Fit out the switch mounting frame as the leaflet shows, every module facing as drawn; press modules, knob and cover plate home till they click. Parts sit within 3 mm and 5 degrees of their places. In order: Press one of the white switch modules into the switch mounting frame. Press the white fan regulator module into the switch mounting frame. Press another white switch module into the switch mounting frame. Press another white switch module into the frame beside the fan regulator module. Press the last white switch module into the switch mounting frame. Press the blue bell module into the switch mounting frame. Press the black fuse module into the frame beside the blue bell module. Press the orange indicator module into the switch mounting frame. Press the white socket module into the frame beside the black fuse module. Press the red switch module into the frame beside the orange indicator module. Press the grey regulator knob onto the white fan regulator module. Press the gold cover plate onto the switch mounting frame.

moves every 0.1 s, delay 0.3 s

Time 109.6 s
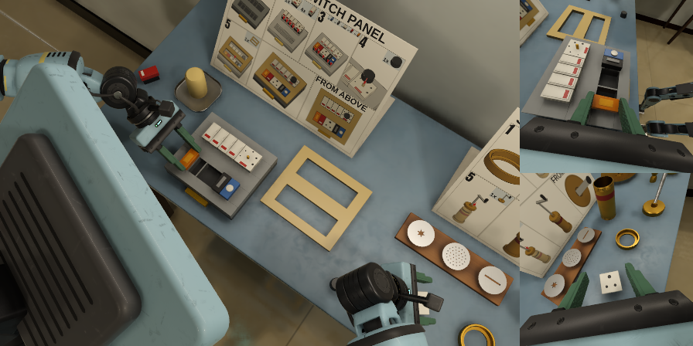C570 R581748272571571498497500400066e556699199 L460758347557569455439499421044e355699363

hold
hold
L500499500500500500514
L500499500500500500513
hold
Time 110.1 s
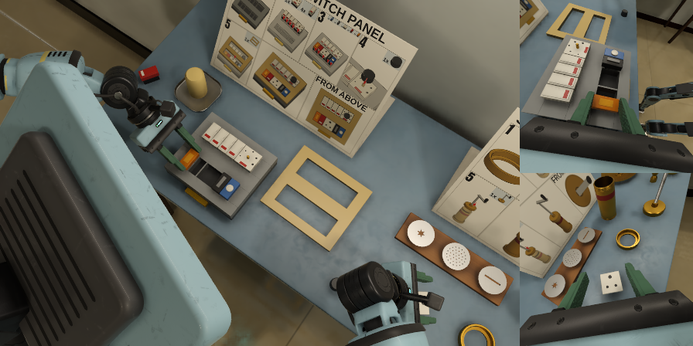C570 R582748272571571498497500400066e556699199 L460758347556570455439499421044e355699363

hold
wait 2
R499514500
R499527499
R499528499
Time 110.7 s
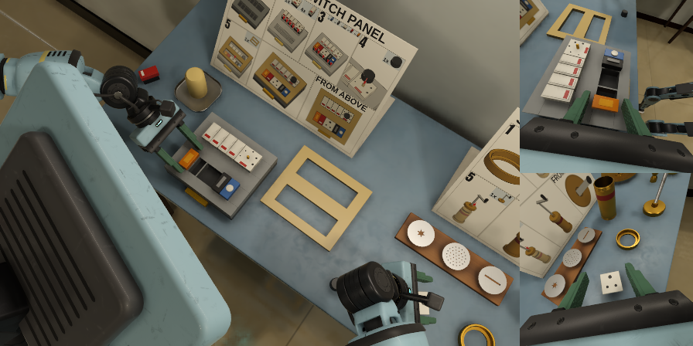C570 R582748272571571498497500400066e556699199 L460757347556570455439499421057e355699363

R500522500
R499516500
R500510500
R500506500
